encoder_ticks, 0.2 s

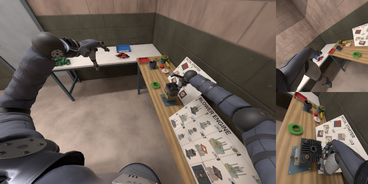R joints 73 20 -79 56 47 -59 48, 742 -148 1031, 0 0 -100, 100 -7 0, 6, tips 17 32 106, 18 63 108, 7 44 74, -10 40 66, -22 39 59. L joints 37 66 -3 128 57 -77 33, 518 330 1326, 47 -5 -88, -88 8 -47, 96, tips 15 13 123, 24 -106 124, 6 -106 126, -10 -40 66, -22 -39 60. Torso joints 843. Base. Camera 127 22 1555, 66 19 -72, 27 -96 0
2880,2273,1154,2688,2582,1380,2596,6,17,32,106,18,63,108,7,44,74,-10,40,66,-22,39,59,2468,2800,2015,3503,2694,1175,2425,96,15,13,123,24,-106,124,6,-106,126,-10,-40,66,-22,-39,60,843,0,0,2048

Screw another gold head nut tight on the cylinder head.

2874,2290,1172,2674,2672,1445,2399,7,17,32,106,18,63,108,7,44,73,-10,40,66,-21,40,59,2467,2801,2015,3502,2694,1175,2425,96,15,13,123,24,-106,124,6,-106,126,-10,-40,65,-21,-39,59,843,0,0,2048
